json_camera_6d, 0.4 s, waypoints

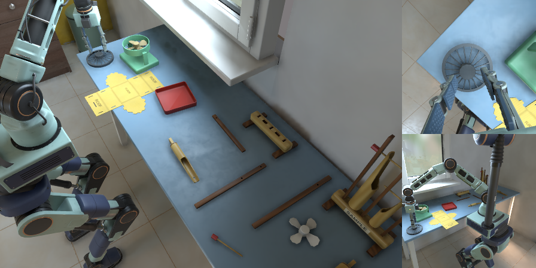R -477 -399 1405, 1 62 78, 99 -9 6, 52. Base. Camera 1632, 0 -63 -78
{"arm": {"position": [-0.477, -0.399, 1.405], "rotation": [-0.102, -0.776, 0.622, 0.995, -0.086, 0.056], "gripper": 0.052}, "base": [0.000, 0.000, 0.000]}

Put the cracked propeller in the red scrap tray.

{"arm": {"position": [-0.417, -0.441, 1.346], "rotation": [-0.102, -0.776, 0.623, 0.995, -0.086, 0.056], "gripper": 0.052}, "base": [0.000, 0.000, 0.000]}
